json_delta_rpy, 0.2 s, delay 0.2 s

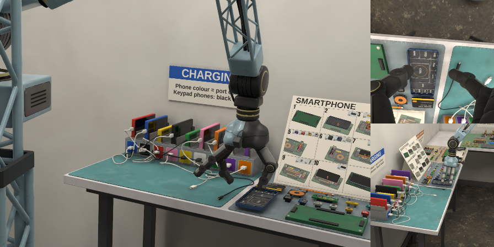R 415 -567 75, 9 -3 -100, 31 95 0, 67, tips 0 -48 174, 30 125 157, 0 42 172, -30 124 157. Camera -938 -542 495, 97 10 -20, 12 -99 5

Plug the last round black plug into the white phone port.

{"arm": {"position": {"x": 8.8, "y": 13.3, "z": -3.0}, "rotation": {"roll": 0.1, "pitch": 0.8, "yaw": 0.3}, "grip": 0.23, "thumb": {"thumb_x": 0.0, "thumb_y": 5.3, "thumb_z": -3.2}, "middle": {"middle_x": 0.0, "middle_y": -6.8, "middle_z": -0.4}}}
